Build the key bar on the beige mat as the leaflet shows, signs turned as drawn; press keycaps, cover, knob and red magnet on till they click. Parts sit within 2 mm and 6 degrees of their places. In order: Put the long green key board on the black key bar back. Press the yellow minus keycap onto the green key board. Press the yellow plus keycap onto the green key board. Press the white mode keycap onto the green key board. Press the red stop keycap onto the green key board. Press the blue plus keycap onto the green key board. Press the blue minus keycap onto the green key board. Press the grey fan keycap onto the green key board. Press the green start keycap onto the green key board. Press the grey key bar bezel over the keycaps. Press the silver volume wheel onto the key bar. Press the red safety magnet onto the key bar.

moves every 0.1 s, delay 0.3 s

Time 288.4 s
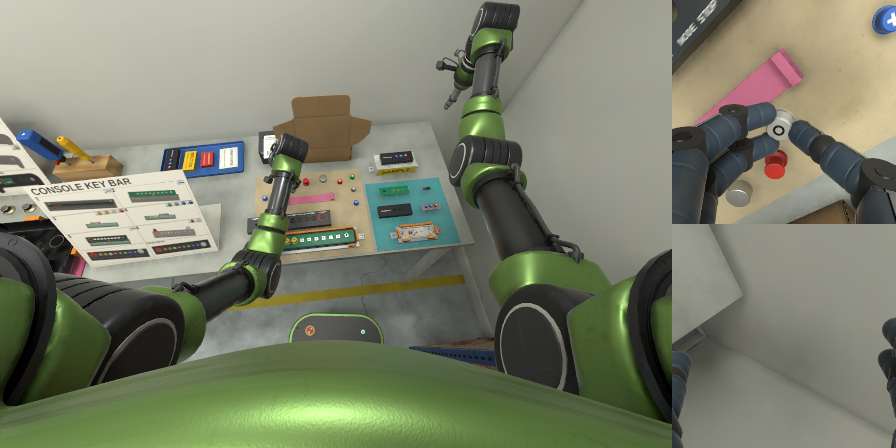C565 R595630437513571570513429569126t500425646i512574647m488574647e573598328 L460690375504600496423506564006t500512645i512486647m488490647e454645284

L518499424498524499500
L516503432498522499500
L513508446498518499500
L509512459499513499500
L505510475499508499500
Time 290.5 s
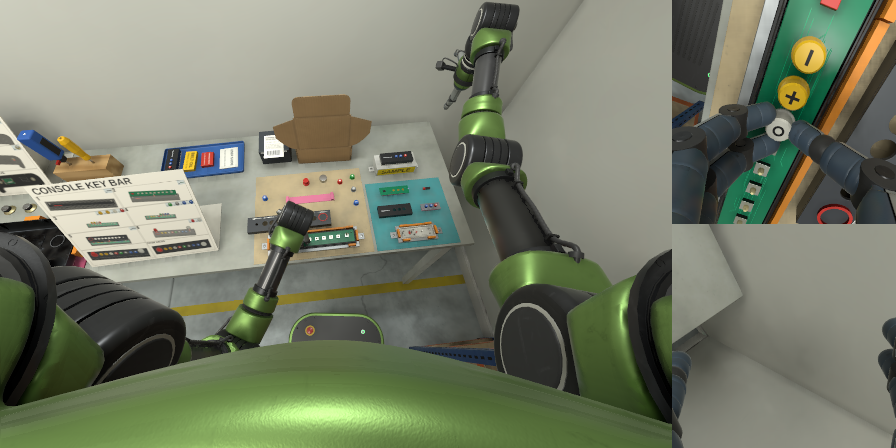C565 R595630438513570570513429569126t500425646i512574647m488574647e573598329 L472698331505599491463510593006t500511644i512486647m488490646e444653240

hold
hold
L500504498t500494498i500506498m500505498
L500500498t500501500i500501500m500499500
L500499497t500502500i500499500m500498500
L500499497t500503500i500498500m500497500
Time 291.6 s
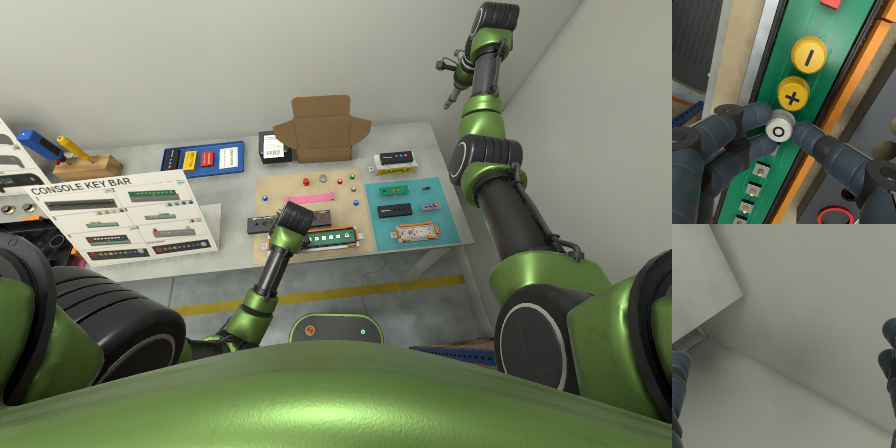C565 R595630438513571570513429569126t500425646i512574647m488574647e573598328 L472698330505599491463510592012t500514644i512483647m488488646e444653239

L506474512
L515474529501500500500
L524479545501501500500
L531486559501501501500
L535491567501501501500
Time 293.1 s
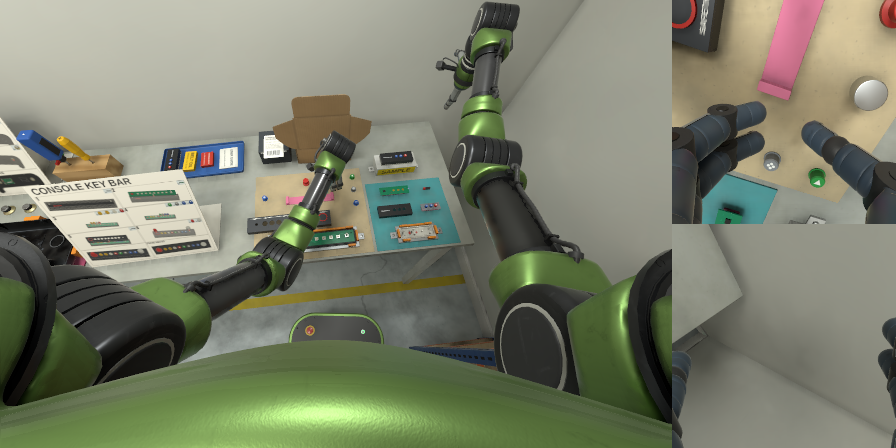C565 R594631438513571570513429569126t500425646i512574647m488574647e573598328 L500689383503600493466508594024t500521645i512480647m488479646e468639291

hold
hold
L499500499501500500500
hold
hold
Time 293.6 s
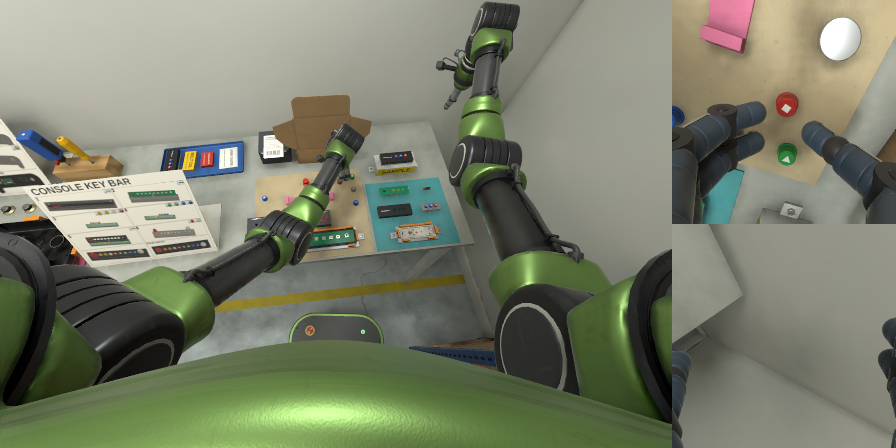C565 R594631437513571570513429569126t500425646i512574647m488574647e573598328 L505693393502600494467506594024t500521645i512480647m488479646e473630301

L498510500
L497520500
L497525500501500500500
L498523499t500496500i500504500m500503500
L498516499i500505500m500504500
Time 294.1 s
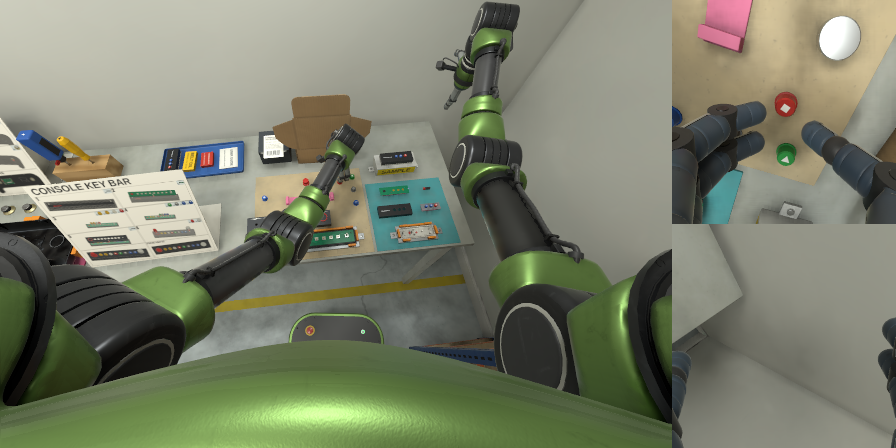C565 R594631438513571570513429569126t500425646i512574647m488574647e573598328 L505694394502600495467506594024t500521645i512480647m488479646e473630301

L499510498t500495500i500505500m500504500
Lt500495500i500505500m500504500
Lt500495500i500505500m500504500
Lt500495500i500505500m500504500
Lt500501500i500501500m500504500
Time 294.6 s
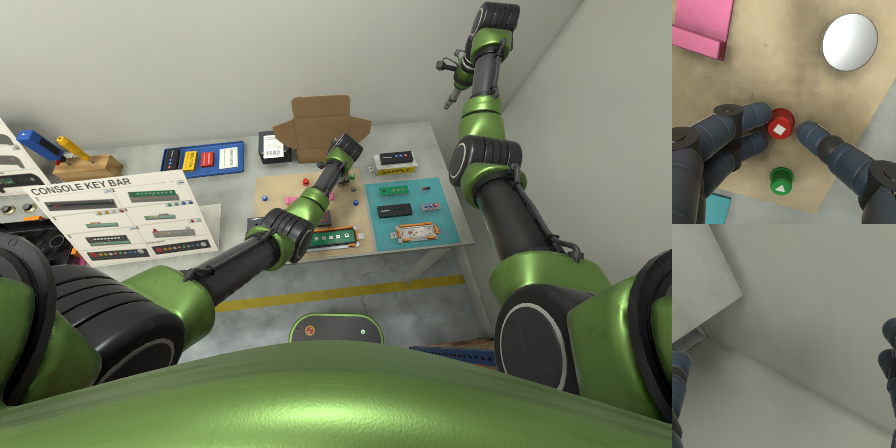C565 R594631438513571570513429569126t500425646i512574647m488574647e573598328 L505703394502600495467505594016t500516645i512484647m488483646e473629302

Lt500501500m500505500
Lt500495498i500505498m500503499
Lt500489496i500509497m500505498
Lt500484494i500512496m500508496
L499495499t500486494i500511496m500509496
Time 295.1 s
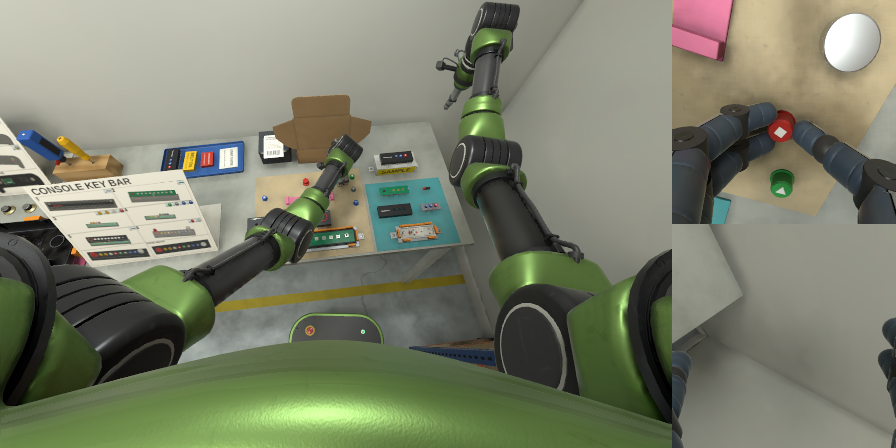C565 R594631438513571570513429569126t500425646i512574647m488574647e573598328 L505703394502600496467505594010t500514645i512487647m488487647e473629302

L499484498
L496474492500499500500i500512495
L491467480500497500500
L484468464499495500500
L477473449499493500500
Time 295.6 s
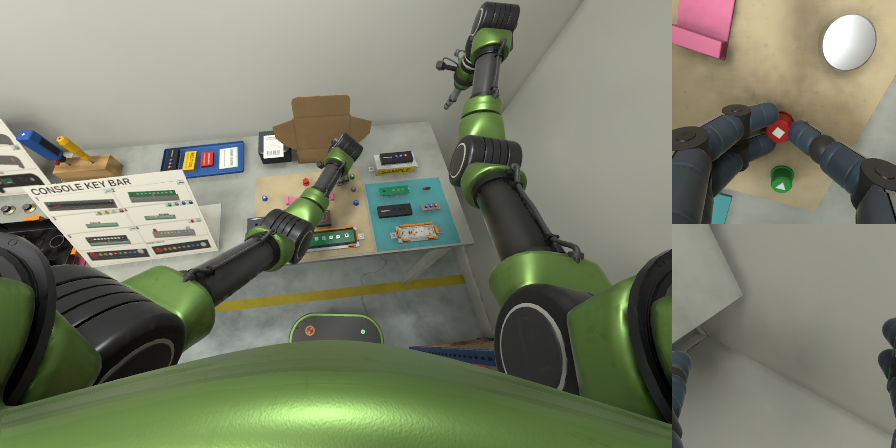C565 R594631437513571570513429569126t500425646i512574647m488574647e573598328 L505701394502600496467505594007t500512645i512488647m488487646e473630302

L473479438499492500500
L470484432499491499500
L470488430498491499500
L469492429498490500500
L469495429498490500500
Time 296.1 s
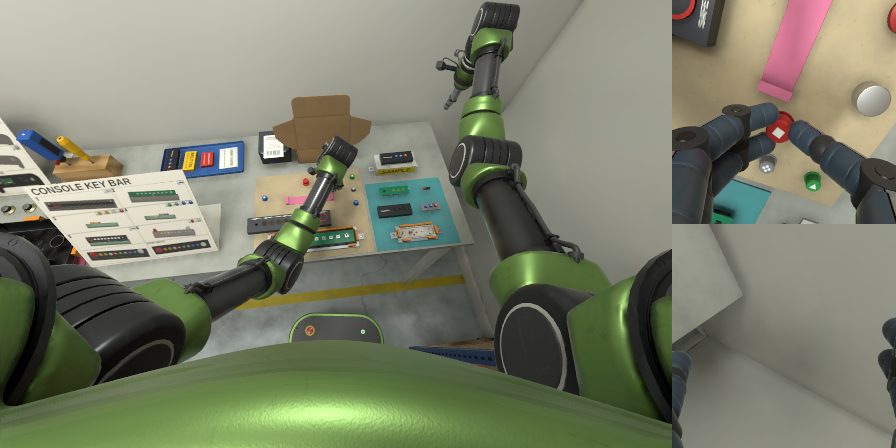C565 R594631438513571570513429569126t500425646i512574647m488574647e573598328 L496689374503600496458505591007t500512645i512488647m488487646e465644283

L469498429498491500500
L471500433498491500500
L473503439498492500500
L478507449498493500500
L483511460498495500500
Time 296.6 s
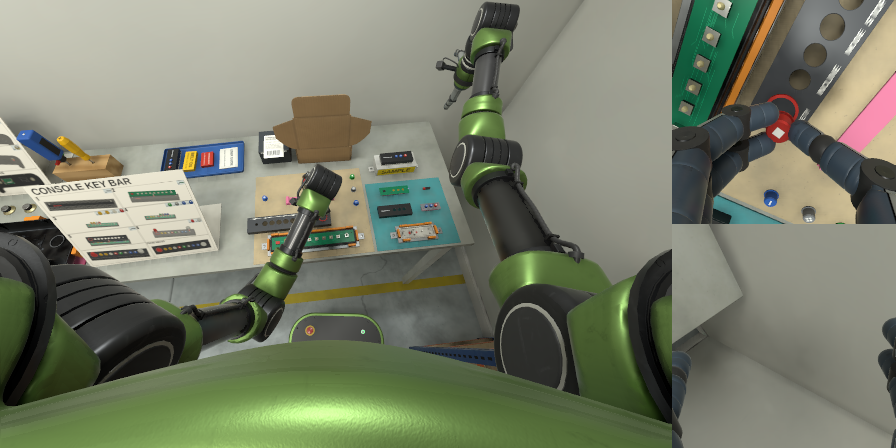C565 R595631438513571570513429569126t500425646i512574647m488574647e573598328 L486687349504600495448506585007t500511645i512488647m488487646e456651264

L488511474499496500500
L493507485
hold
hold
hold
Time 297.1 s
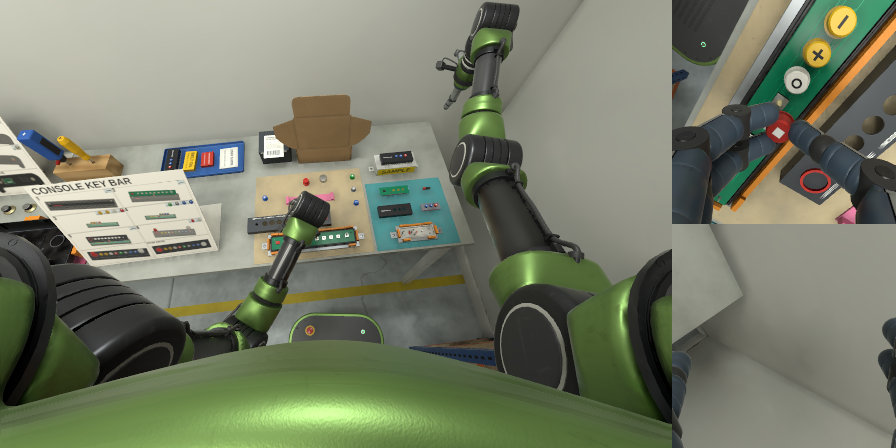C565 R595630438513571570513429569126t500425646i512574647m488574647e574598328 L478690332505600494441508580007t500511645i512488647m488487646e447654247

Lt500488495m500510495
L500501499
L500506499499498500500
L500512499499496499500
L500515499499496499500
L499514499
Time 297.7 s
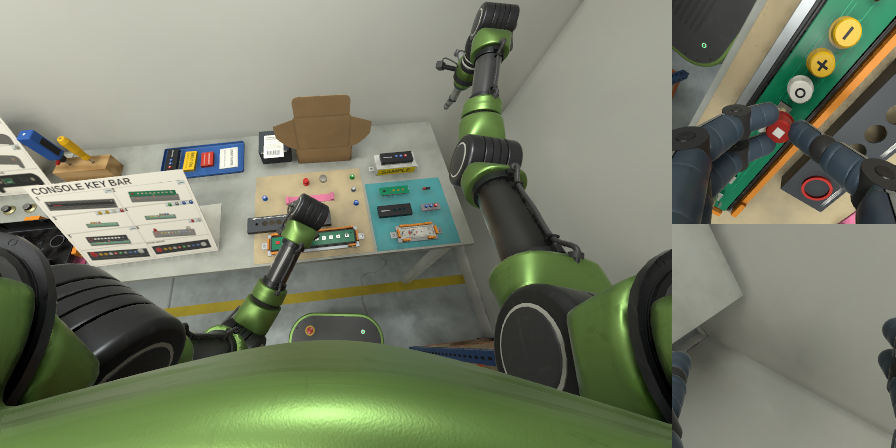C565 R595631438513571570513429569126t500425646i512574647m488574647e573598328 L478691331505600494440508580007t500512645i512488647m488487646e447654245

L499512499
L499510499500499500500
L500510499
L500510499
hold
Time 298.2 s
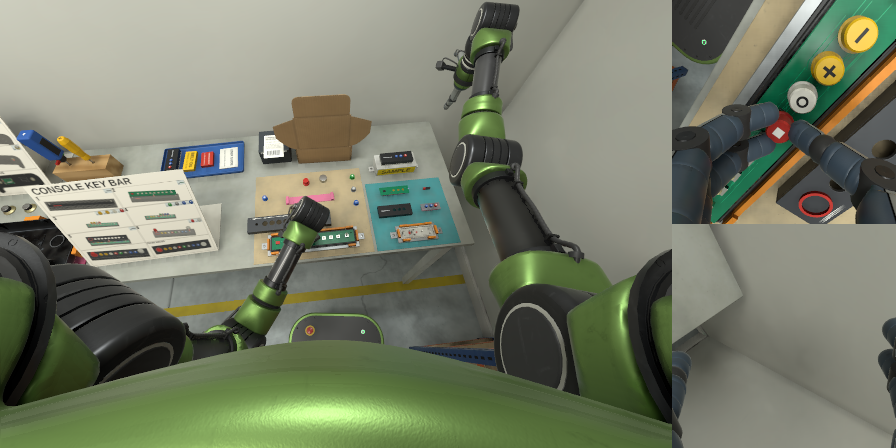C565 R595631438513571570513429569126t500425646i512574647m488574647e573598328 L478697331506600492437510577007t500512645i512488647m488487646e447654245

hold
hold
L500504499t500492497i500509497m500508498
L500501498t500497499i500503499m500503499
L500500498t500501500i500499500m500499500
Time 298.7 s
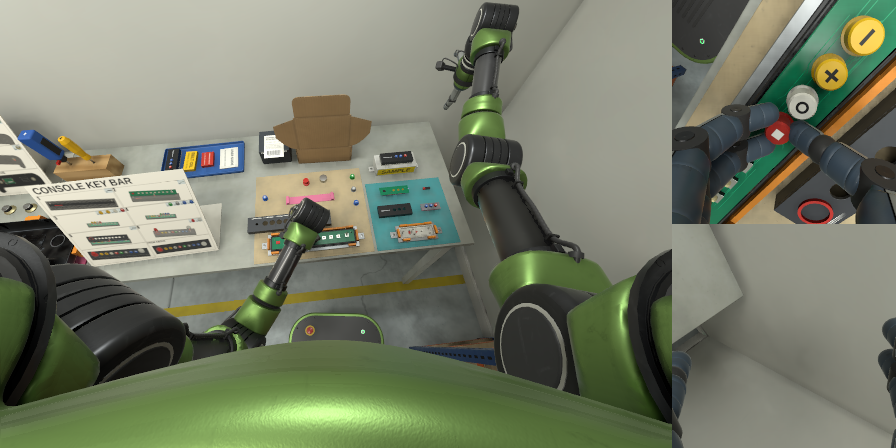C565 R595631438513570570513429569126t500425646i512574647m488574647e574598329 L478698332506600493437509577006t500511644i512488646m488487645e447654246

L501500497t500502500i500498500m500498500
L501499497t500503500i500497500m500497500
L501498497t500504500i500496500m500496500
L500494498t500506500i500495500m500495500
L499490499t500507501m500497501
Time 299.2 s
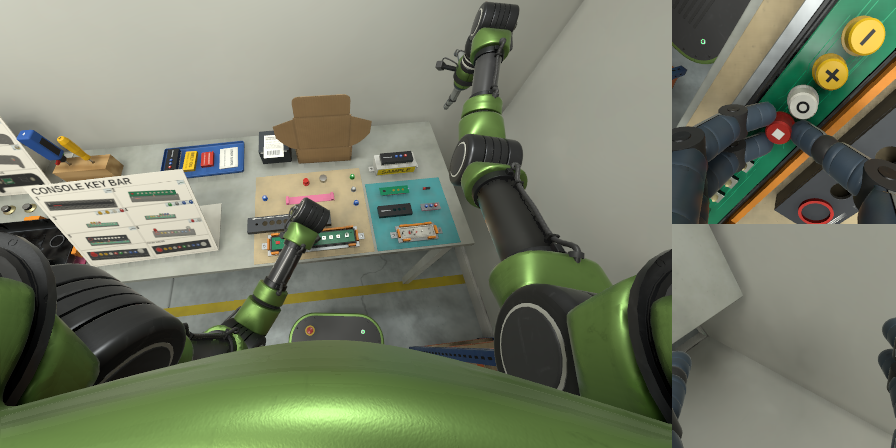C565 R595631438513571570513429569126t500425646i512574647m488574647e574598328 L478698330506600493437510577012t500514644i512485646m488485646e447654245

L496481502500499500500t500505501
L492475507500497500500t500502501m500499501
L480474519500492501500
L468478530500487501500
L457485540500482502500
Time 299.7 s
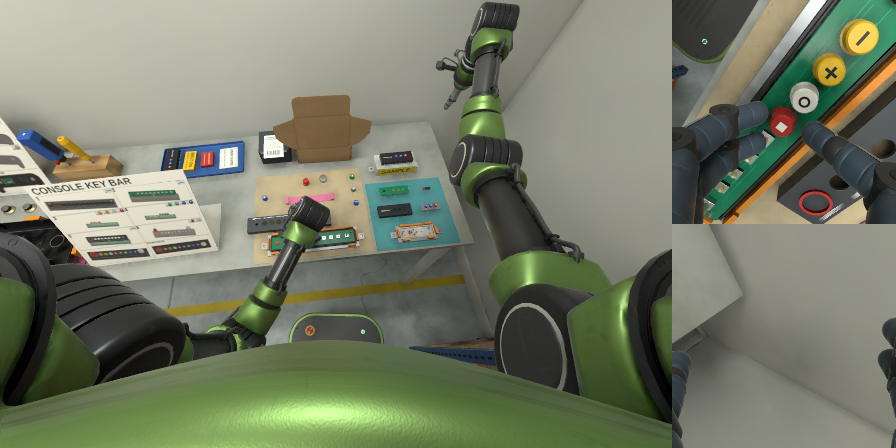C565 R595630438513571570513429569126t500425646i512574647m488574647e573598328 L477693331506600493436510576024t500521645i512481646m488480646e447654246

L450491546501480502500
L447496550501479502500
L446500550501478502500
L446503550501478502500
L446505550502478502500
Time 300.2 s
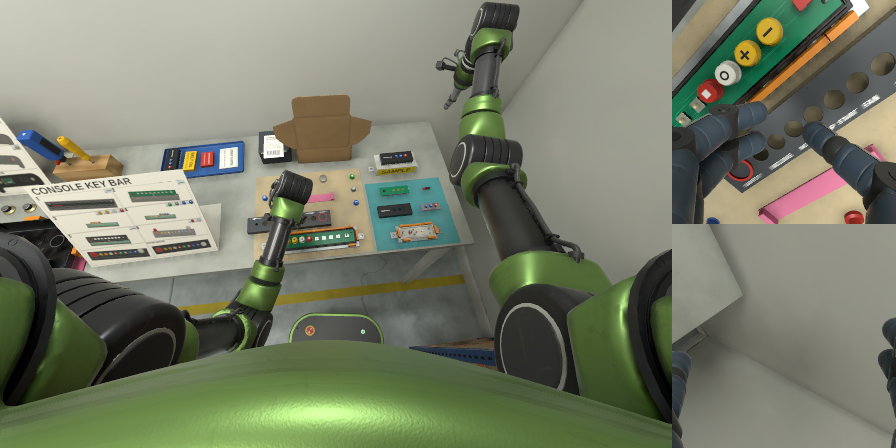C565 R595631438513571570513429569126t500425646i512574647m488574647e573598328 L461687347506600494420508559024t500521646i512480646m488480647e450653259

L449508547502480502500
L454511543502482501500
L462514535501485501500
L471516526501488501500
L482512515
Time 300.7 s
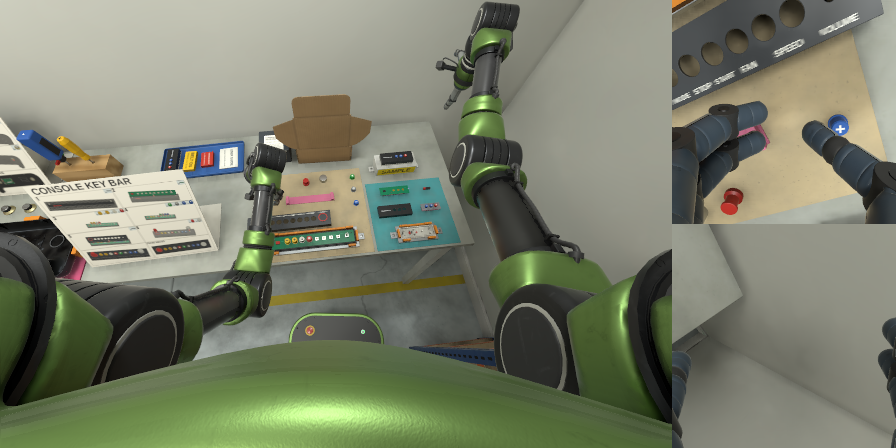C565 R595631438513571570513429569126t500425646i512574647m488574647e574598328 L442689365506600497407507536024t500521646i512480646m488480647e449649274

L491506507501496501500
hold
hold
L500500499
hold
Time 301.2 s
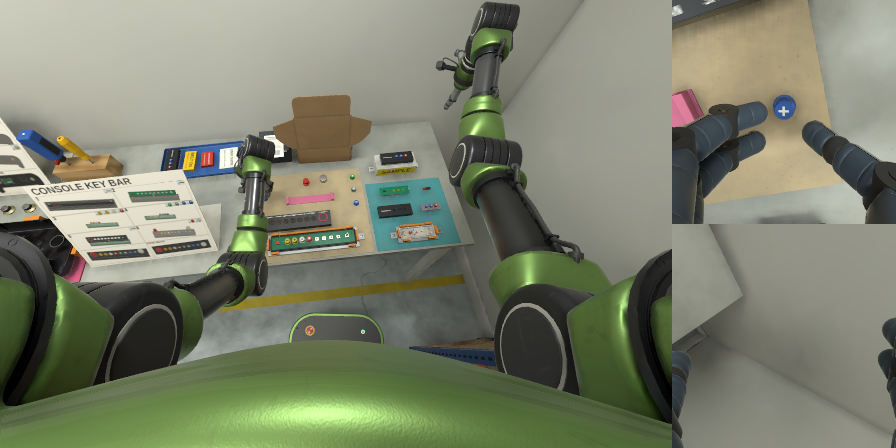C565 R595630438513571570513429569126t500425646i512574647m488574647e574598328 L433694374505600498403506523024t500521646i512480646m488480647e447645284

hold
L501510499
L501519499
L501524498
L500522498t500495500i500504500m500504500
L500516498i500505500m500505500
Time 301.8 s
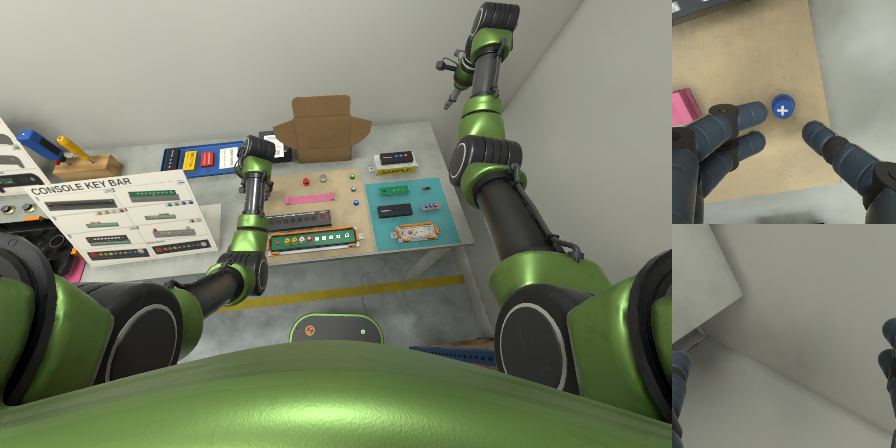C565 R595630438513571570513429569126t500425646i512574647m488574647e574598328 L433696374505600499403505523024t500521646i512480646m488480647e447645284

L500510499t500495500m500505500
Lt500495500i500505500m500505500
Lt500495500i500505500m500505500
Lt500495500i500505500m500505500
Lt500498499i500501499m500501499
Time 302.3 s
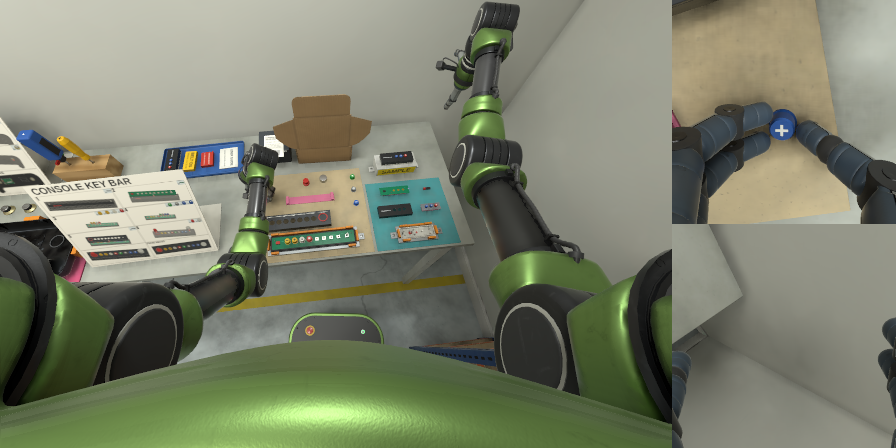C565 R595630438513571570513429569126t500425646i512574647m488574647e574598328 L433703374505600498403505523014t500516646i512485646m488485647e447645284

Lt500493497i500504498m500505498
Lt500488494i500508496m500508496
Lt500486494i500511496m500511496
hold
L500493499t500488495
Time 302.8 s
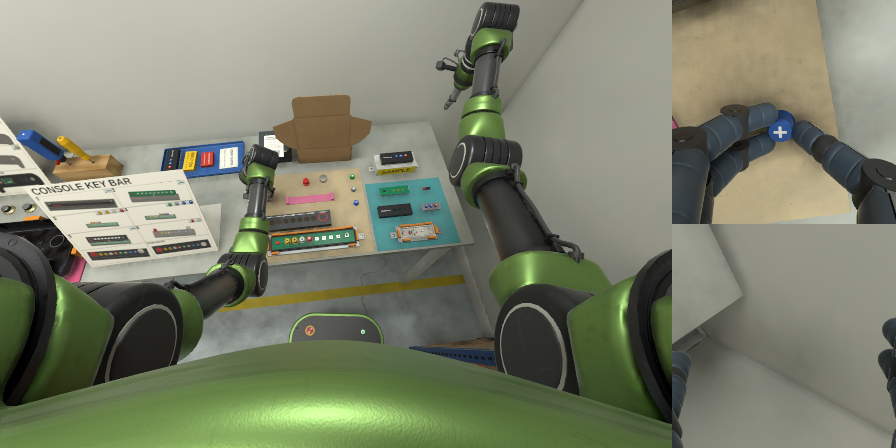C565 R595631438513571570513429569126t500425646i512574647m488574647e574598328 L433703374505600499403505523008t500513645i512487646m488488647e447645284

L500482499m500510496
L509471494500505500500
L525466484500514500500
L543469473500524500500
L558474465500531500500
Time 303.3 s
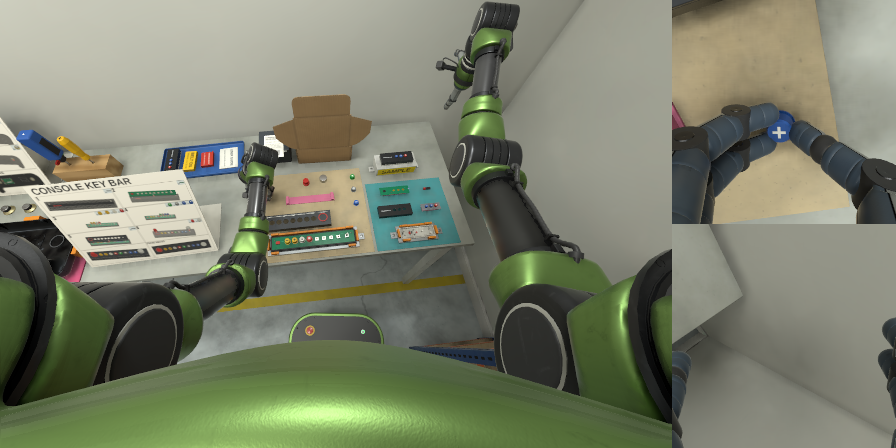C565 R595630438513571570513429569126t500425646i512574647m488574647e574598328 L433700374505600498403505523007t500512645i512488646m488488646e447645284

L567480460499536500500
L571485458499538500500
L572490457499539499500
L573493456499539499500
L573495456498539499500
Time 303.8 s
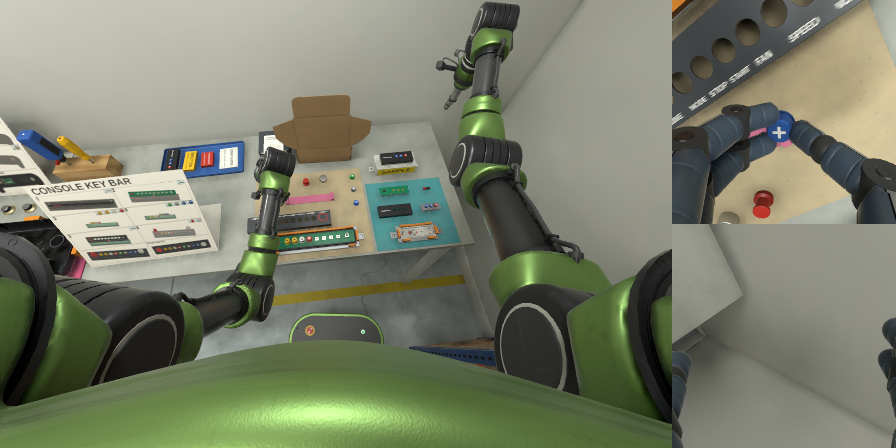C565 R595630438513571570513429569126t500425646i512574647m488574647e573598328 L456689361503600496421505561007t500512645i512488646m488488646e451650269

L573497456498539498500
L570500458498538498500
L566503461498535498500
L556507467498530498500
L544510474498524498500
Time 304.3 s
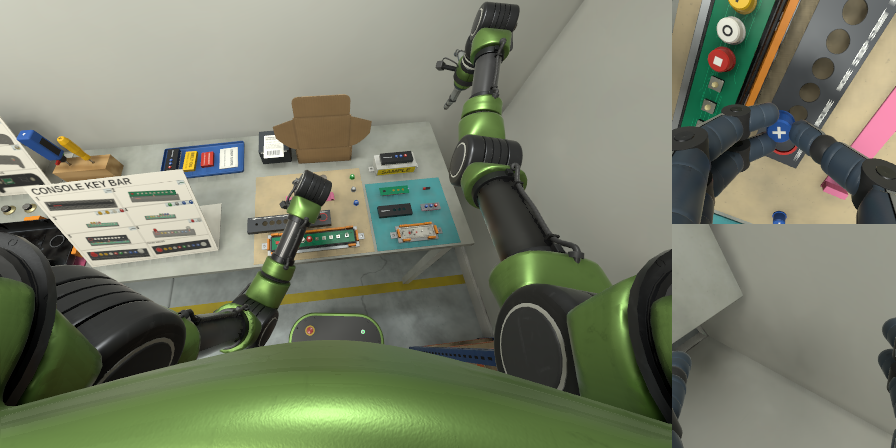C565 R595631438513571570513429569126t500425646i512574647m488574647e573598328 L483687345501600494460506591007t500512645i512488646m488488646e453652258

L529511482499517498500
L516507489
hold
hold
hold
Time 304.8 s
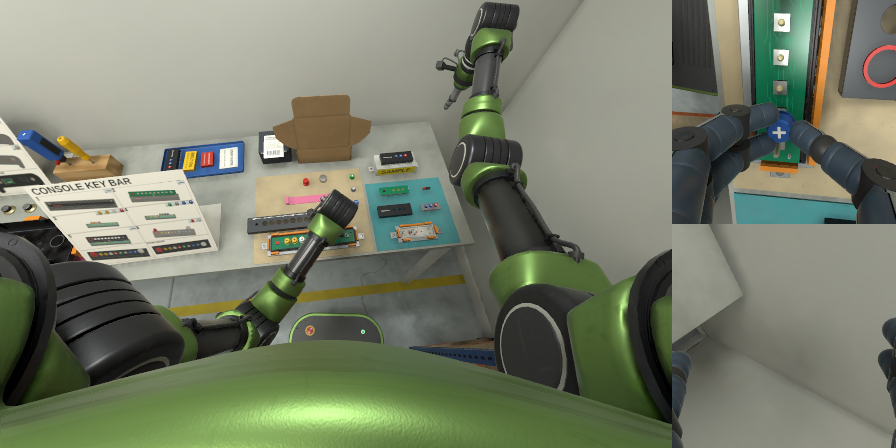C565 R594631438513571570513429569126t500425646i512574647m488574647e573598328 L503690334500600492496508600007t500512645i512488646m488488646e453653254

hold
L499508500499502499500
L500515500499505499500
L500518500
L500515499
L499512499501501500500
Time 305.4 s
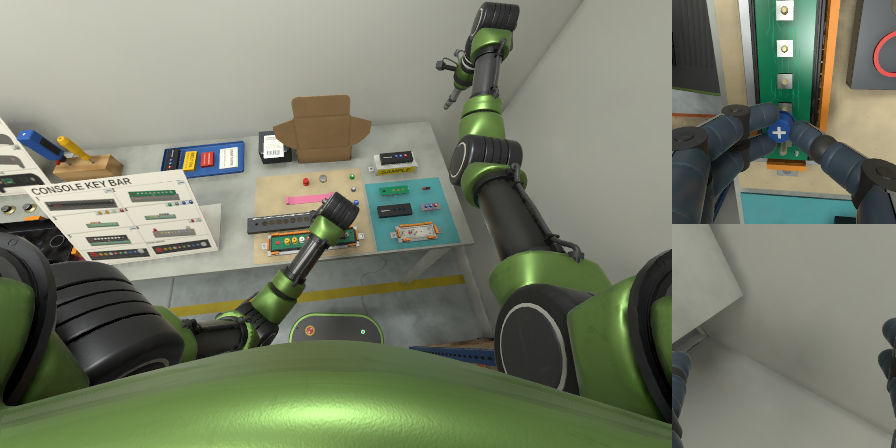C565 R594631438513571570513429569126t500425646i512574647m488574647e573598328 L503693334500600491499509600007t500512645i512488646m488488646e452653253

L499510499
L500510499
L500510499
L499510499
hold
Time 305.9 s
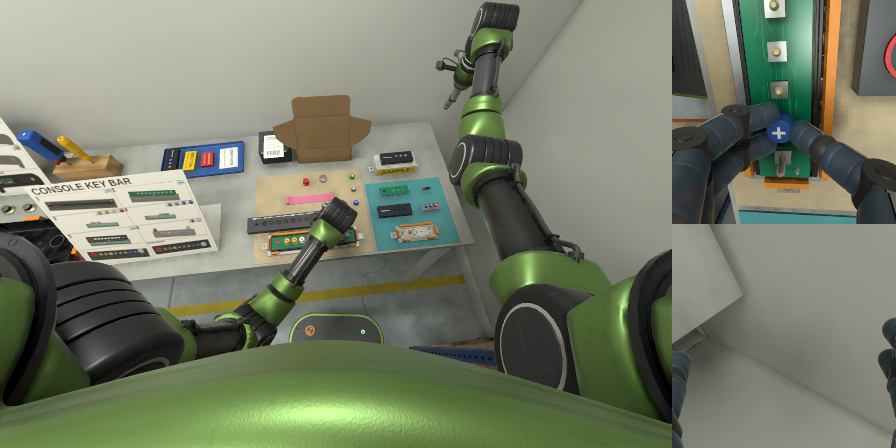C565 R594630438513571570513429569126t500425646i512574647m488574647e573598328 L504697334500600491502509600007t500512644i512488646m488488646e452653253

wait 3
L499504498t500492497i500508498m500507498
L499501498t500497499i500503499m500503499
Lt500501500i500499500m500499500
L500501498t500502500i500498500m500498500
L500500498t500503500i500497500m500497500
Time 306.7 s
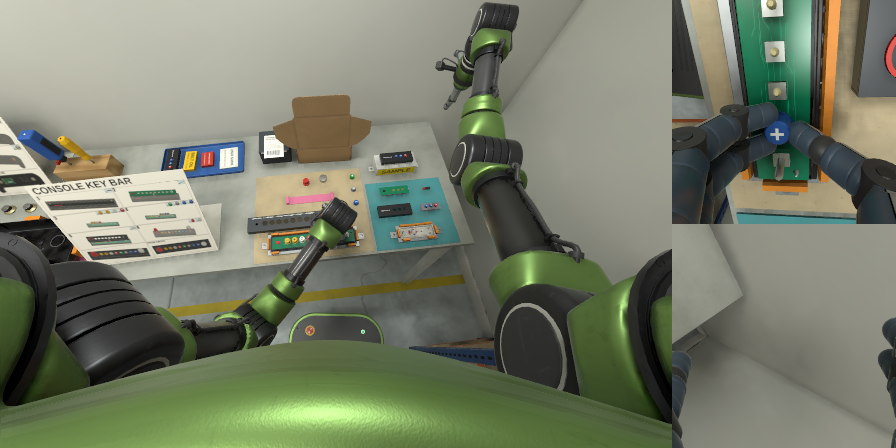C565 R595631438513571570513429569126t500425646i512574647m488574647e573598329 L504698335500600491502509600006t500511644i512487646m488488646e452653253

L499498499t500504500i500496500m500496500
L499494499500500500500
L499489500t500503500i500497500m500497500
L501480502t500503501m500497500
L504473508t500503501
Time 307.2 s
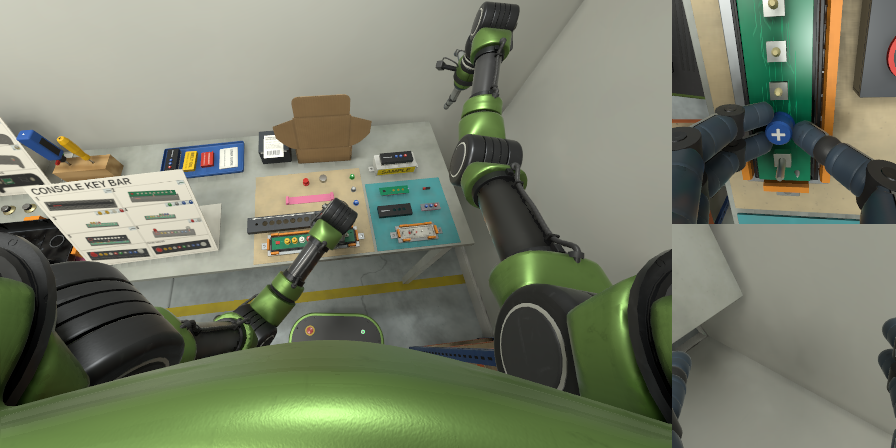C565 R594630438513571570513429569126t500425646i512574647m488574647e573598328 L504698334500600491502509600015t500516644i512483646m488484646e452653252

L511472524501500500500t500503501i500499500
L519477540
L526486555501500500500
L530494563502500500500
L529503563t500501500
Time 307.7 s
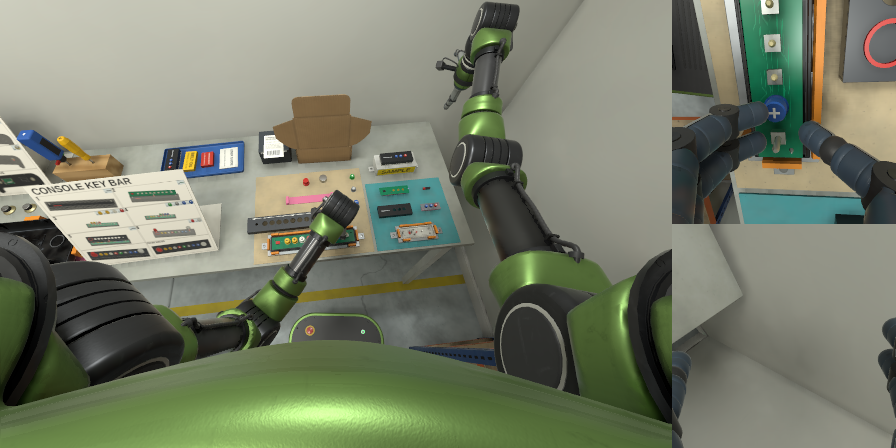C565 R595630438513571570513429569126t500425646i512574647m488574647e573598328 L505690337500600491502509600021t500519645i512481646m488481646e454653256

L527509558503500499500
L522515546
L516518534
L509515520
hold
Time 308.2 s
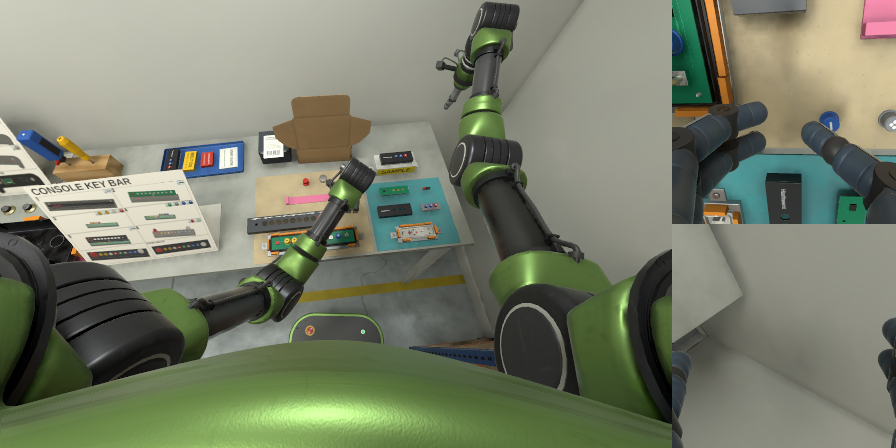C565 R594631438513571570513429569126t500425646i512574647m488574647e573598328 L517689363500600493502507600023t500521645i512480646m488481646e469644279

hold
hold
hold
L499510500501499500500
L499520500501498500500
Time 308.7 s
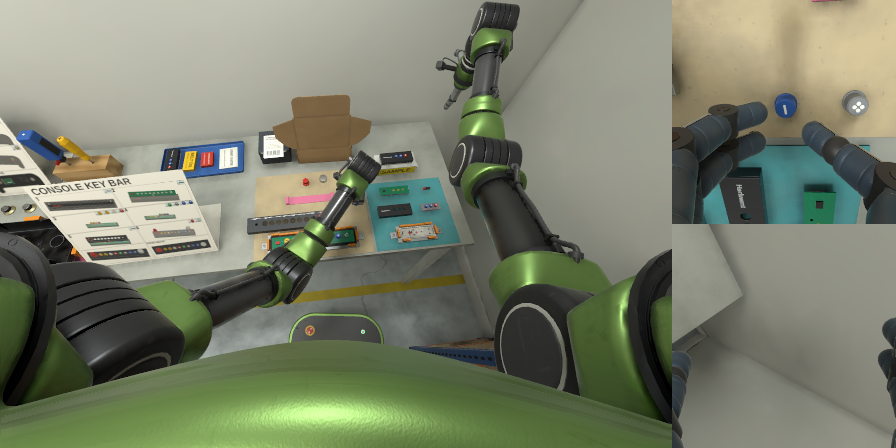C565 R594631438513571570513429569126t500425646i512574647m488574647e573598328 L520694370500600494502506600024t500521645i512480646m488481646e472642283

L499525500
L499522500501498500500t500497500i500503500m500503500
L499515499t500496500i500504500m500504500
L499509499t500496500i500504500m500504500
Lt500496500i500504500m500504500
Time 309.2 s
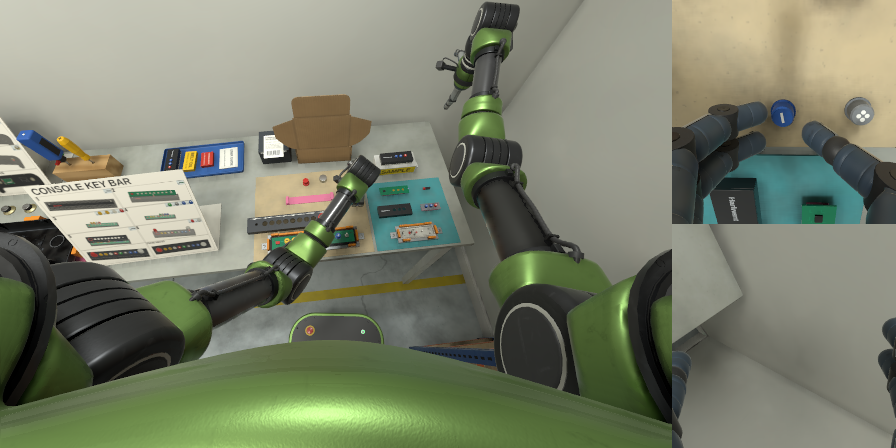C565 R594631438513571570513429569126t500425646i512574647m488574647e573598328 L520699370500600495500505600024t500521645i512480646m488481646e472642283

L499502499t500496500i500504500m500504500
Lt500496500i500504500m500504500
Lt500496500i500504500m500504500
Lt500501500i500499500m500505500
Lt500496498i500503499m500503499
